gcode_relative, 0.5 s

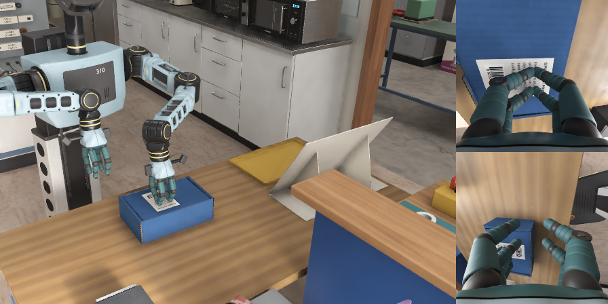R 362 -160 178, 18 -4 -98, -95 24 -19, 35, tips 19 -25 131, 19 25 131, -19 25 131, -19 -26 131. L 523 -41 93, 13 -3 -99, 96 -25 14, 0, tips 19 7 130, 19 -2 129, -19 -3 129, -19 7 131. Base. Camera 1469 -844 890, -58 68 -45, 75 66 3

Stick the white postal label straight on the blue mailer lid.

T1 G91 G1 X-10.9 Y-21.8 Z11.5 A1.5 B5.7 C0.1 S34.7
T2 G91 G1 X-19.2 Y5.2 Z14.9
T2 M100 (thumb) 0.0 7.2 3.8
T2 M100 (index) 0.0 -8.6 7.2
T2 M100 (middle) 0.0 -8.8 7.3
T2 M100 (ring) 0.0 9.0 6.2
